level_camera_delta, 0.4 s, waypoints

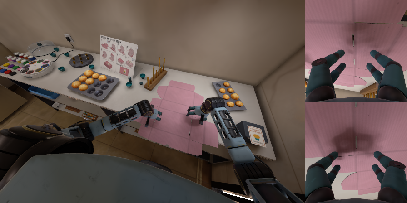R 298 646 332, -7 98 20, -94 -13 32, 81, tips 19 -49 131, 19 49 131, -19 49 131, -19 -49 131. L 11 652 331, 23 93 28, -94 13 32, 58, tips 19 40 132, 19 -34 132, -19 -34 132, -19 34 132. Base. Head 18 55. Camera 693, 0 82 57, 100 0 0

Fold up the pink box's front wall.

R461503491492499495501t500501500i500501500m500500500r500499500 L497509393512499503490t500495500i500504500m500504500r500496500 B500500500
